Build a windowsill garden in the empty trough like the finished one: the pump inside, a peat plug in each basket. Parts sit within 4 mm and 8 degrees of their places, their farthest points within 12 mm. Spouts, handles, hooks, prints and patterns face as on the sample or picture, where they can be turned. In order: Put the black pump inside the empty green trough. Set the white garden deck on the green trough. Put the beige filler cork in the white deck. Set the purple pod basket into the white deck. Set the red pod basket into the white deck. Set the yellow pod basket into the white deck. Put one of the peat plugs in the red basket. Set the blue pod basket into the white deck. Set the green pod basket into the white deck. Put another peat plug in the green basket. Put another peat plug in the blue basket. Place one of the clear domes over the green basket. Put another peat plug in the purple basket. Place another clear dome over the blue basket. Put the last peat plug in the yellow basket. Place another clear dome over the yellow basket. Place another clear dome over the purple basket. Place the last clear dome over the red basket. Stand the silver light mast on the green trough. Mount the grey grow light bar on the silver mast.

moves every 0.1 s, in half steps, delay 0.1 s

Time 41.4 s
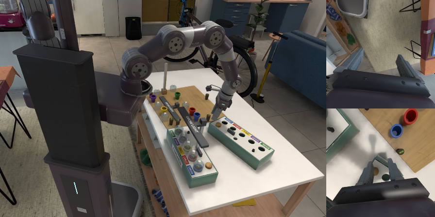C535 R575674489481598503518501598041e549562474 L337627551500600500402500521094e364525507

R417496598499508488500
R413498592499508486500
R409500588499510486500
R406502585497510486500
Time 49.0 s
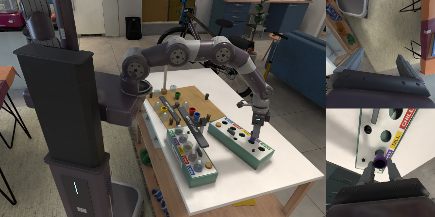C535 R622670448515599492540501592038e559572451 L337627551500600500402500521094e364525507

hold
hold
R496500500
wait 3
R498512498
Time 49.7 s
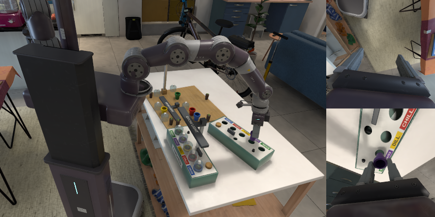C535 R622670448515599492540501592038e559571451 L337627551500600500402500521094e364525507

R496524498
R496544498
R498556500
R500544500
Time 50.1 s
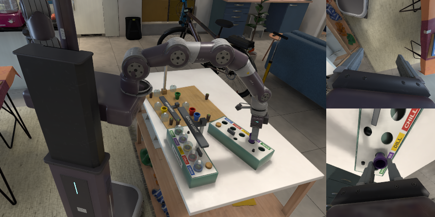C535 R622677448515599492540501592038e560578451 L337627551500600500402500521094e364525507

R500524500
hold
hold
hold
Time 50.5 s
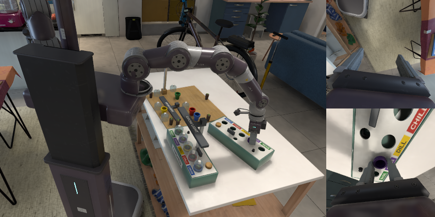C535 R622681448515599492540501592038e560581451 L337627551500600500402500521094e364525507

hold
R498500498500500500511
hold
hold
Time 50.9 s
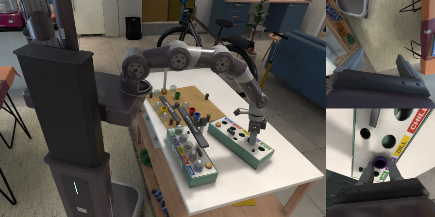C535 R622681448515599492540501592049e560580451 L337627551500600500402500521094e364525507

hold
R500498500
R500486500
R494474504500498500500
R475470521500488502500
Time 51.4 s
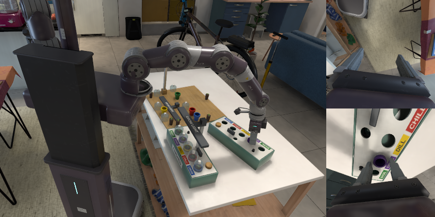C535 R621679448515599493540501592049e560578451 L337627551500600500402500521094e364525507

R456474544498474504500
R433482567496456508500
R418488582493442510500
R411494588493434512500
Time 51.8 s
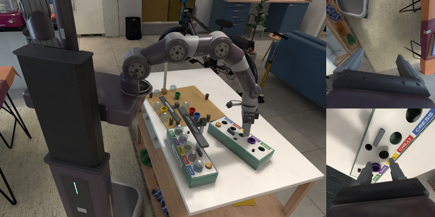C535 R609674461513599494511505599049e556566458 L337627551500600500402500521094e364525507

R411498588493430512500
R414502584495428512500
R416502580497428512500
R418502580497426510500
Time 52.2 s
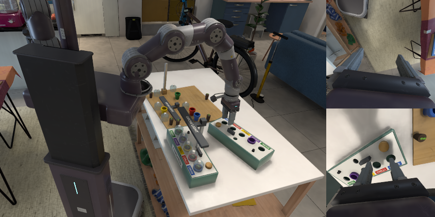C535 R591673479508600495460508591049e550559470 L337627551500600500402500521094e364525507

R418502580497426510500e473474557 Le504498496
R418504582499426510500
R416506584499428510500
R411506588501430510500
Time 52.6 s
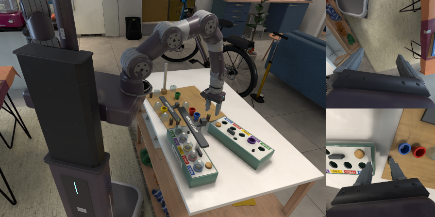C535 R574674497504600497418505557049e543556483 L337627551500600500402500521094e364525507

R411510588502434508500
R420514578502446506500
R435520563502460504500
R462528538502476504500
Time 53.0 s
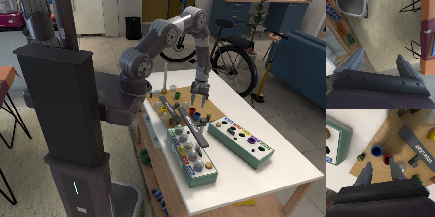C535 R557676513501600498402501521049e535557495 L337627551500600500402500521094e364525507

R485532515502490502500
R496522502
R500510498
hold
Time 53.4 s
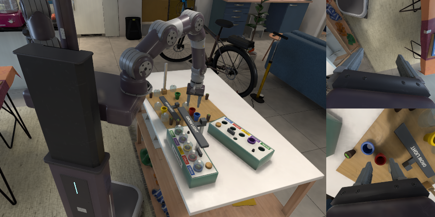C535 R556680515500600499401500517049e535560497 L337627551500600500402500521094e364525507

hold
R500514500502500500500
R502528498
R502532498
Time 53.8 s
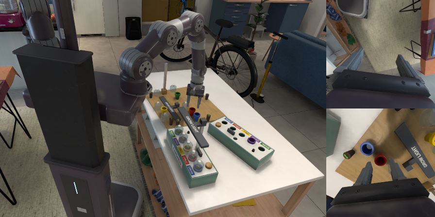C535 R556683515500600499401500517049e536562497 L337627551500600500402500521094e364525507

R500530498
R500522498
R498516498
R500508500
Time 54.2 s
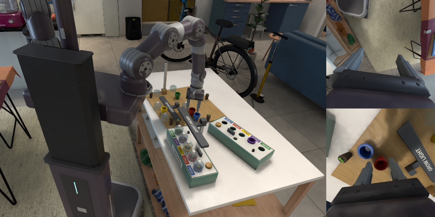C535 R556688515499600499401500517049e537567498 L337627551500600500402500521094e364525507

hold
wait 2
R500502498500500500487
hold
hold
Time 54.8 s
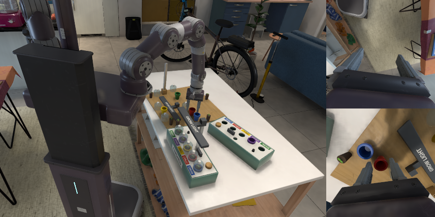C535 R556688515500600499401500517038e537567498 L337627551500600500402500521094e364525507

hold
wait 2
R498492498
R498476498
R504450494
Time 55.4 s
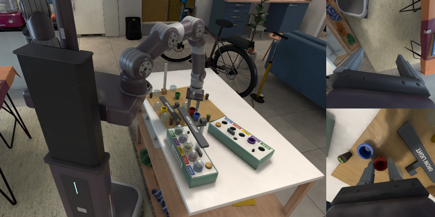C535 R556686515500600499401500517038e536565498 L337627551500600500402500521094e364525507

R515422485
R534412468
R557424447500498502500
R576444428
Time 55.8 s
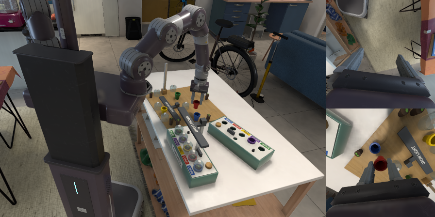C535 R563669509500600500401500516038e536551489 L336627551500600500402500521094e364525507

R588466418
R595482413
R595494411
R597500409
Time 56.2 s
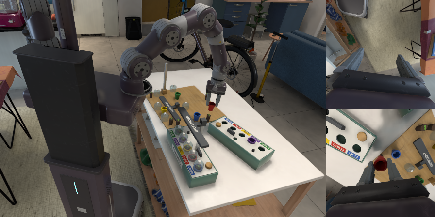C535 R582664492498600500401498516038e545551475 L337627551500600500402500521094e364525507

R597506409
R588512414
R576518426
R555526447
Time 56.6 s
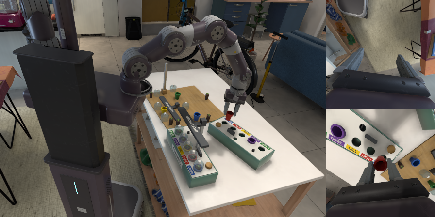C535 R600666475498600500401498516038e553560464 L337627551500600500402500521094e364525507

R527532473
R508528490
R500514498
hold
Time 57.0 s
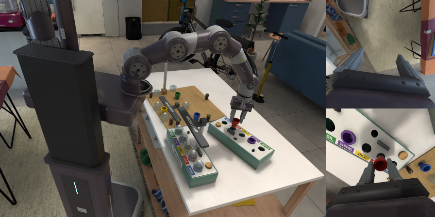C535 R604671471498600500401498516038e556566462 L337627551500600500402500521094e364525507

hold
hold
R498512500
R498526500500498498500
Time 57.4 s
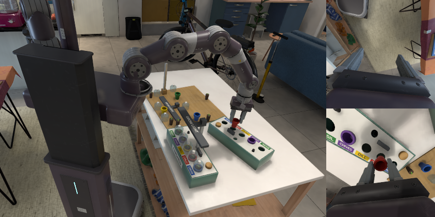C535 R604671472499600500401499516038e556566462 L337627551500600500402500521094e364525507

R500544500
R500556498
R498544498
R498524498
